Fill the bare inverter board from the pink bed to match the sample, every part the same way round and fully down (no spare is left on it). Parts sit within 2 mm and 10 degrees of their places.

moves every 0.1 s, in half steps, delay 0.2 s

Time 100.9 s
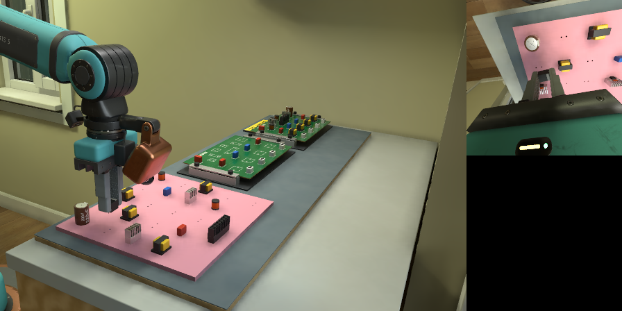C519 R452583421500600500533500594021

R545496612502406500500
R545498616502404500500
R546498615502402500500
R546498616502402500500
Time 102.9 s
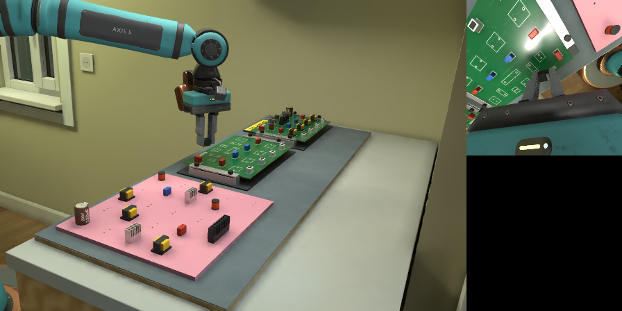C519 R488581509500600499424499435021

R520514553503454500500
R510508529502474499500
R504504514
hold
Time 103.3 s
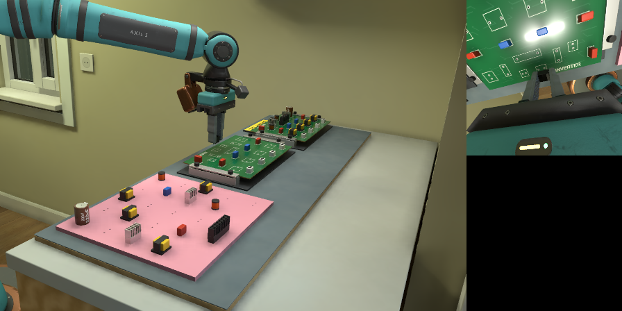C519 R493584521500600500452500412021

R498500501500498500500
hold
hold
hold
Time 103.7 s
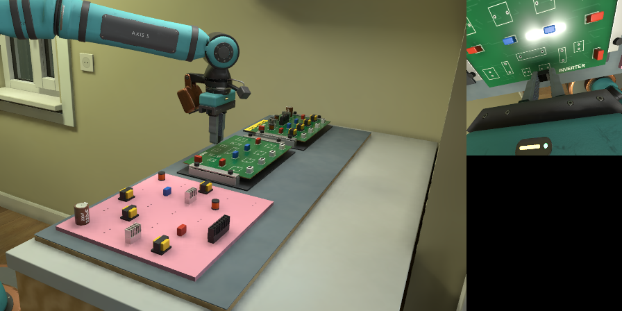C519 R493584523500600500455500411021

hold
R499496498
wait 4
R496496497
hold
hold
R498500496
R500506496500502500500
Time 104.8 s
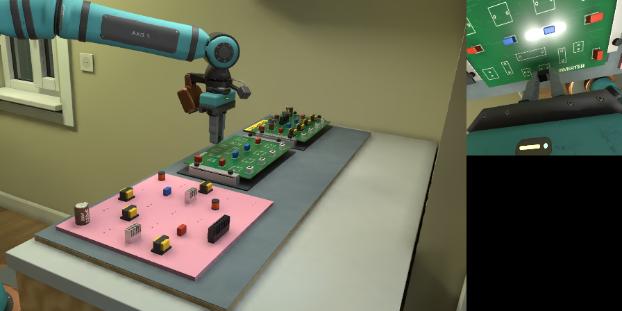C519 R493584522500600500455500411021

R500510496
R498512496
R498512496
R496510497
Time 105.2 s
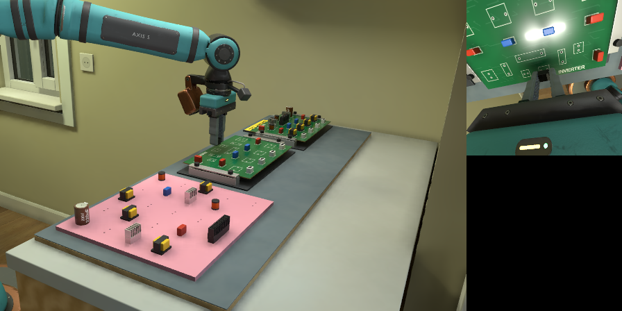C519 R493585522500600500454500411021

R497508499
R497506499
R497508499
R497508499
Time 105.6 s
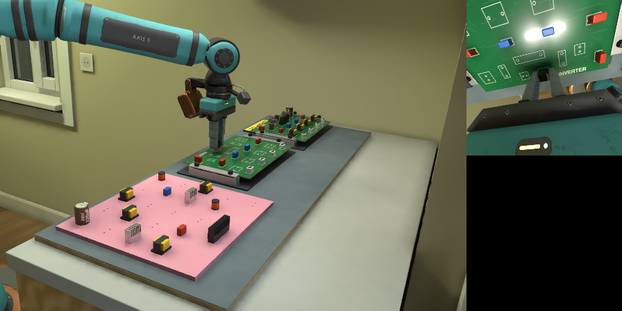C519 R493587522500600500454500411021

R497508499
hold
hold
hold
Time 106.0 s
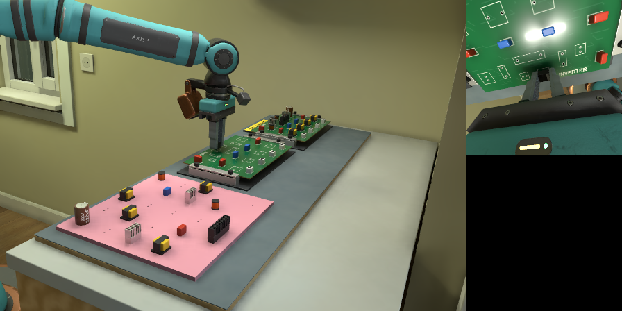C519 R493588522500600500454500411021

hold
hold
R497498499500500500510
R497498499500500500508
hold
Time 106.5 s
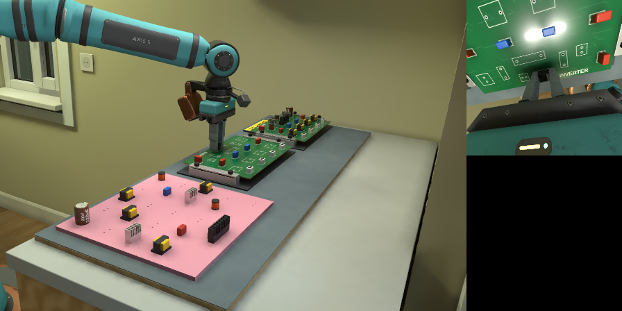C519 R493589522500600500454500411021

hold
R499496498
R499488498
R498480496
R496468497
R494462492
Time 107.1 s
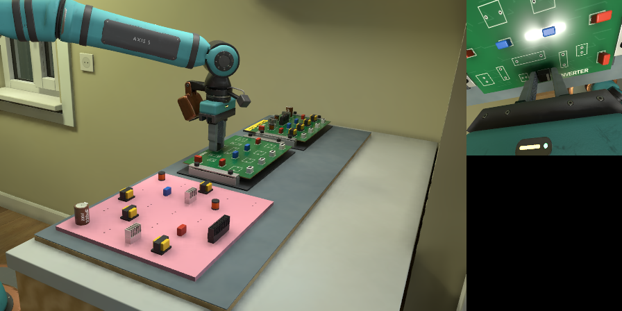C519 R493589522500600500454500411029

R484468477
R468478456
R448490425
R434494401
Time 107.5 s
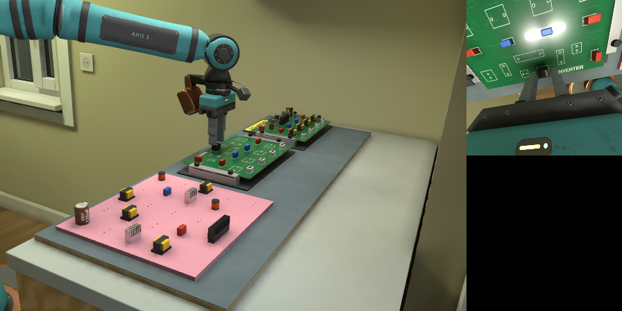C519 R493584521500600500454500411029

R422496383
R417496374
R414498371
R415500373
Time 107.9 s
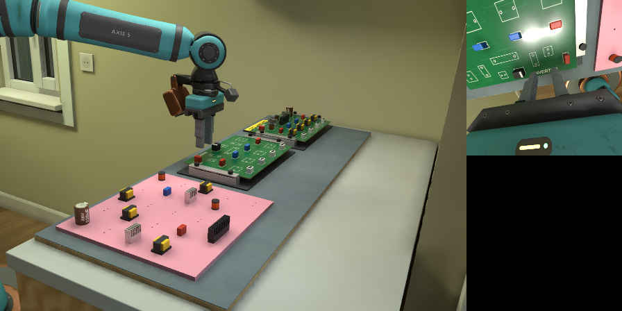C519 R484583508500600500454500411029

R419506382
R428512395
R446514422498498501500
R465514448
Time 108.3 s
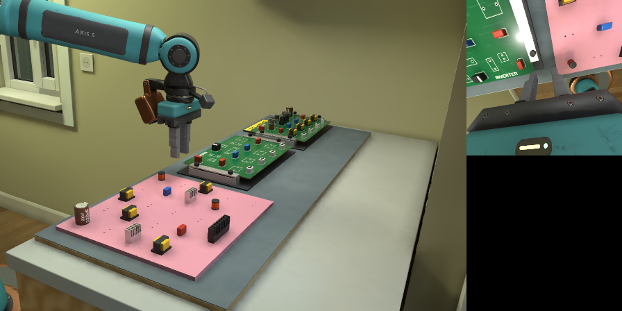C519 R470584486500600501454501411029

hold
R490504489
hold
hold
